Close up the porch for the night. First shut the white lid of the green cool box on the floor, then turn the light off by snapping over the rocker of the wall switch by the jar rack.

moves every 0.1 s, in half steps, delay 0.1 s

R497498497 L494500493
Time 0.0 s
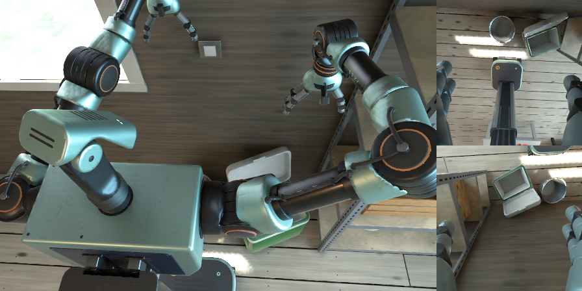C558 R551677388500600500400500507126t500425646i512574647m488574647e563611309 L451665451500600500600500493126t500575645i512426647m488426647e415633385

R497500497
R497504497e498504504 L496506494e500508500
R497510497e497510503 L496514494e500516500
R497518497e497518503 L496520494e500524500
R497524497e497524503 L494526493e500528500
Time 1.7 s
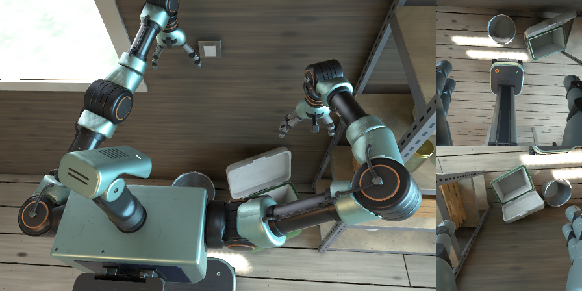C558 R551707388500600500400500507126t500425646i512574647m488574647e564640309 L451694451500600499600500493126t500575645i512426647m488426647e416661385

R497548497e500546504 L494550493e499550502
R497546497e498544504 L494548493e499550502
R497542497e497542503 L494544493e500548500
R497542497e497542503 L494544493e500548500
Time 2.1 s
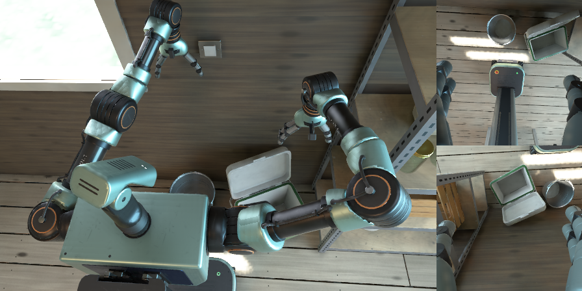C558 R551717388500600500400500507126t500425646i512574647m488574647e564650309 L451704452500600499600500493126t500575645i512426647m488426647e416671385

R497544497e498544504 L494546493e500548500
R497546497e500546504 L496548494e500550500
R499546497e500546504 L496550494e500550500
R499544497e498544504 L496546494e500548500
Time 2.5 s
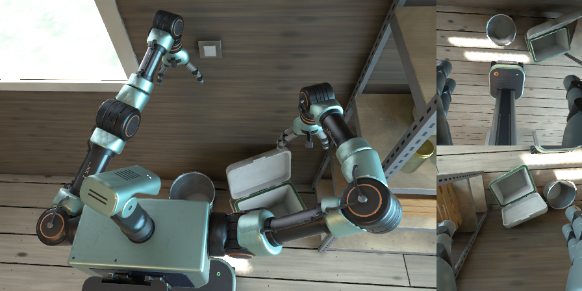C558 R551727388500600500400500507126t500425646i512574647m488574647e564660309 L451714452500600499600500493126t500575645i512426647m488426647e415681385

R499544497e498542504 L496544494e500546500
R497544497e498544504 L494546493e500548500
R496544498e498544504 L494548493e499548502
R496546498e498544504 L496548494e499548502
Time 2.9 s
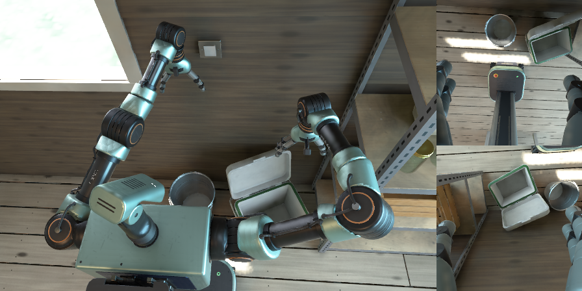C558 R551737388500600500400500507126t500425646i512574647m488574647e564670309 L451724452500600499600500493126t500575645i512426647m488426647e415691385

R497546497e498546504 L496548494e500550500
R499548497e501548503 L496548494e501550503
R499546497e500546504 L496546494e499550502
R499548497e500546504 L496548494e499550502
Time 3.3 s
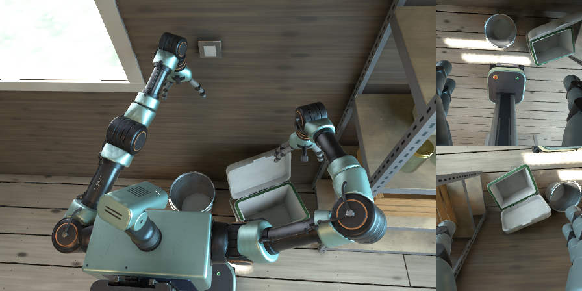C558 R551747388500600500400500507126t500425646i512574647m488574647e564680309 L451734452500600499600500493126t500575645i512426647m488426647e416701385

R497544497e498544504 L496546494e500548500
R497544497e498544504 L496546494e500548500
R497544497e498544504 L496546494e500548500
R499546497e500546504 L496550494e499550502
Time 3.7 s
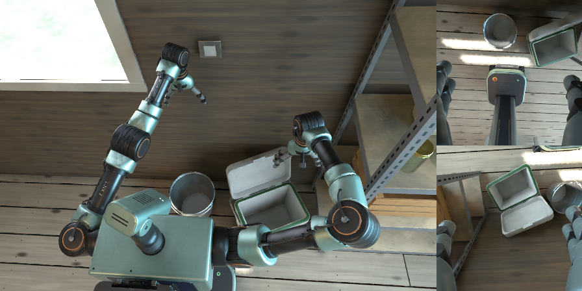C558 R551756388500600500400500507126t500425646i512574647m488574647e564690309 L451744452500600500600500493126t500575645i512426647m488426647e416711385

R498546499e498544504 L496548494e499550502
R498546499e498546504 L496548494e499550502
R497544497e499544502 L496546494e500548500
R497540497e499544502 L496542494e500546500
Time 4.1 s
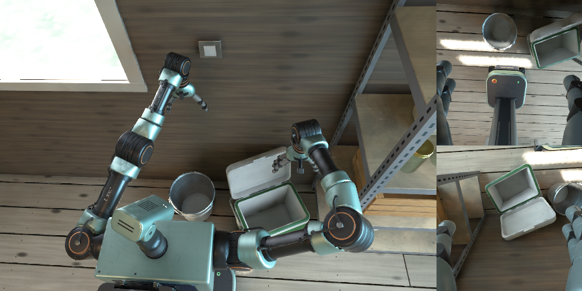C558 R551767388500600500400500507126t500425646i512574647m488574647e564700309 L451754451500600499600500493126t500575645i512426647m488426647e416721385

R499536497e495538502 L496536494e498542499
R499528497e493532501 L495530496e498536499
R497522497e497524503 L495524496e498528499
R496514498e497516503 L495516496e500518500
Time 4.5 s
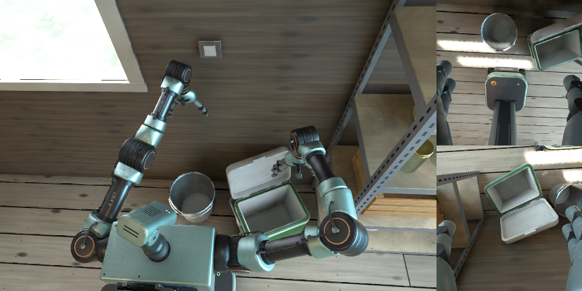C558 R551775388500600500400500507126t500425646i512574647m488574647e563708309 L451762451500600500600500493126t500575645i512426647m488426647e415730385

R498508499e498508504
Re498504504
R499500497 L497500497
hold
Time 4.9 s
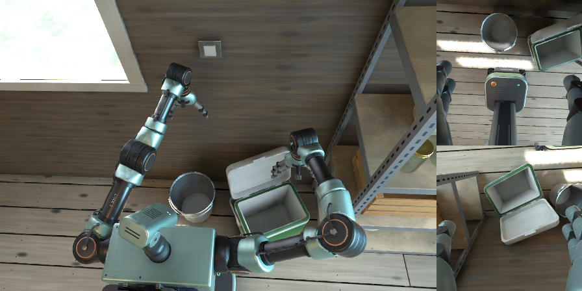C558 R551777388500600500400500507126t500425646i512574647m488574647e563710309 L451764451500600500600500493126t500575645i512426647m488426647e415732385

hold
hold
R495518502504504506500
R491542507508510512500t500501500i500499500m500499500
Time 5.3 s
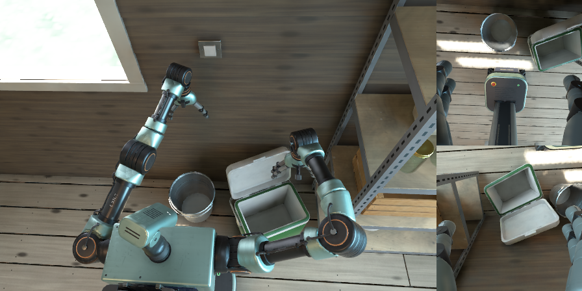C558 R551777388500600500400500507126t500425646i512574647m488574647e563711309 L451764451500600500600500493126t500575645i512426647m488426647e415732385

R489564515513516516500t500505502i500496501m500496501
R488574519512522518500t500503500i500497500m500497500
R482578523512524518500t500506502i500496501m500496501
R478578526512526518500t500515504i500489503m500489503
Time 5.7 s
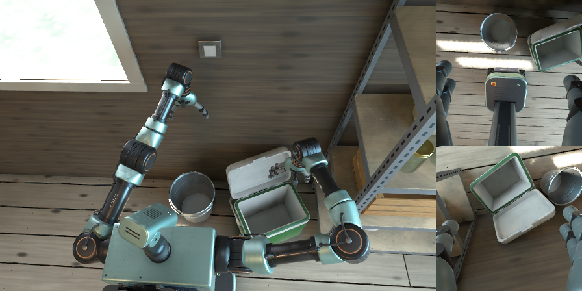C558 R549791392488599509403486519124t500429646i512570647m488570647e573729309 L451764451500600500600500493126t500575645i512426647m488426647e415732385

R478574528509526519500t500502500i500499500m500499500
R477572529507526520500t500505501i500495501m500495501e512624512
R480566528506522518500t500494497i500503498m500503498e500632515
R478558528506520516500t500498497i500500498m500500498e488634519
